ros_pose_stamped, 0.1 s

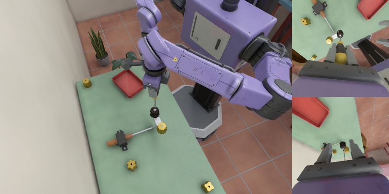R 409 -44 206, 22 36 -91, -85 52 0, 56. L 495 94 269, -1 0 -100, -82 -57 1, 28. Base. Camera 713 376 823, -27 -43 -86, -81 58 -3
right_pose: {position: {x: 0.4085, y: -0.0441, z: 0.2062}, orientation: {x: -0.479, y: 0.851, z: 0.105, w: 0.187}}
right_gripper: {position: 0.0561}
left_pose: {position: {x: 0.4949, y: 0.0943, z: 0.2693}, orientation: {x: 0.887, y: -0.463, z: -0.006, w: 0.005}}
left_gripper: {position: 0.0284}
base: {forward: 0.0000, left: 0.0000, turn_left: 0.000}

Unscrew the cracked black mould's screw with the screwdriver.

right_pose: {position: {x: 0.4084, y: -0.0441, z: 0.2063}, orientation: {x: -0.479, y: 0.851, z: 0.105, w: 0.187}}
left_pose: {position: {x: 0.4944, y: 0.0934, z: 0.2682}, orientation: {x: 0.742, y: -0.670, z: -0.007, w: 0.003}}
left_gripper: {position: 0.0000}
